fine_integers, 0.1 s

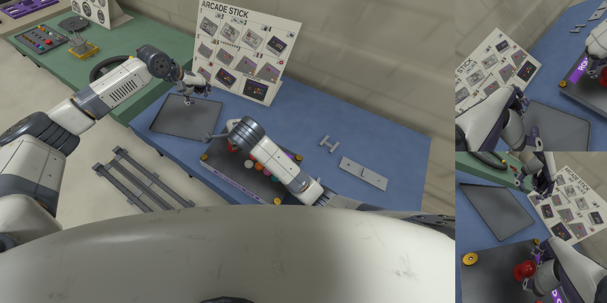R 443 -38 110, -1 1 -100, 100 7 -1, 23, tips 13 21 124, 18 74 126, 6 45 69, -10 41 63, -21 41 56. L 608 83 163, 0 1 -100, -56 83 0, 28, tips 16 -17 107, 16 -77 108, 7 -43 74, -10 -40 66, -21 -39 59. Base. Head -3 62. Camera 114 -3 647, 47 -2 -88, -5 -100 0
44331,-3788,11023,-21397,-22868,12,2305,1305,2141,12422,1769,7427,12582,641,4464,6933,-1015,4061,6250,-2132,4081,5630,60773,8333,16303,-9140,30047,86,2793,1633,-1708,10651,1604,-7661,10765,665,-4342,7365,-991,-3988,6595,-2113,-3934,5932,0,0,0,-504,10805

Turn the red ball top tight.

44306,-3818,10952,-21401,-22864,21,1194,-595,3041,12422,3469,6527,12582,640,4464,6855,-1020,4059,6261,-2096,4084,5633,60766,8321,16304,-9140,30047,88,2821,1600,-1683,10634,1602,-7703,10797,666,-4316,7293,-997,-3980,6595,-2164,-3937,5941,-7,-3,-3,-507,10804
